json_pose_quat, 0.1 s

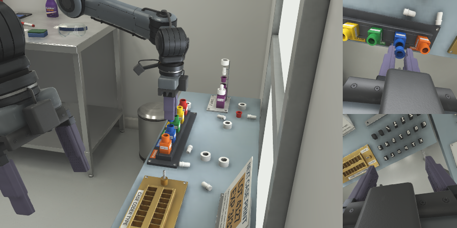R 379 -275 272, 34 0 -94, 0 -100 0, 94. L 268 256 114, 0 0 -100, 27 -96 0, 21. Base. Camera 713 -544 586, -43 78 -46, 87 49 1
{"right": {"position": [0.379, -0.275, 0.272], "rotation": [0.002, 0.985, -0.001, 0.174], "gripper": 0.094}, "left": {"position": [0.268, 0.256, 0.114], "rotation": [0.001, -0.990, -0.138, 0.000], "gripper": 0.021}, "base": [0.000, 0.000, 0.000]}

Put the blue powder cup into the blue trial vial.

{"right": {"position": [0.379, -0.274, 0.272]}, "left": {"position": [0.267, 0.255, 0.107], "rotation": [-0.001, -0.991, -0.137, 0.000], "gripper": 0.016}}
